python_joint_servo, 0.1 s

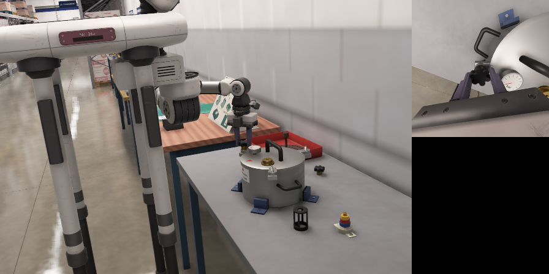R joints -99 91 87 144 87 91 96, 499 131 179, 0 0 -100, 63 -78 0, 39. Torso joints 687. Base. Camera -26 -1242 660, 25 92 -29, 95 -29 -9
arm.servo_j([-1.722, 1.594, 1.525, 2.511, 1.523, 1.580, 1.672])
arm.gripper.move(0.039)
torso.move(0.687)
base.move(0.000, 0.000, 0.000)

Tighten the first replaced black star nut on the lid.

arm.servo_j([-1.718, 1.583, 1.530, 2.504, 1.527, 1.593, 1.963])
arm.gripper.move(0.000)
torso.move(0.689)
